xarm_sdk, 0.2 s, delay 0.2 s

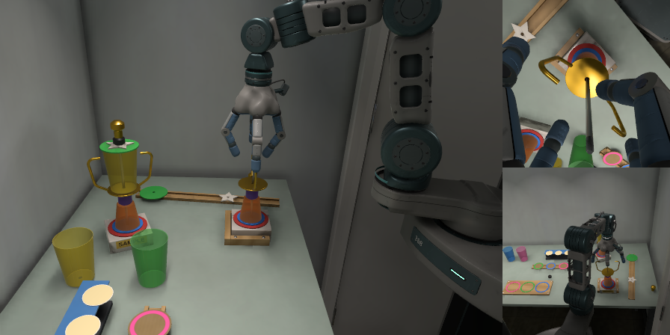R 479 -272 228, 0 0 -100, 26 96 0, 157, tips 0 -90 158, 28 0 158, 0 87 158, -43 0 158. Base. Camera 744 498 553, -29 -86 -41, -95 30 5
arm.set_servo_cartesian([478.7, -272.2, 227.7, 179.8, -0.2, 164.6])
arm.set_gripper_position(833)
arm.move_thumb(0.0, -89.6, 157.7)
arm.move_index(28.1, 0.0, 157.8)
arm.move_middle(0.0, 86.7, 158.0)
arm.move_ring(-43.4, 0.0, 157.8)
base.move(0.0, 0.0, 0.0)

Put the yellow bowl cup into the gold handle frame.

arm.set_servo_cartesian([478.7, -272.3, 305.5, 179.8, -0.2, 164.7])
arm.set_gripper_position(834)
arm.move_thumb(0.0, -88.8, 157.4)
arm.move_index(28.0, 0.0, 157.8)
arm.move_middle(0.0, 86.8, 157.9)
arm.move_ring(-42.7, 0.0, 157.9)
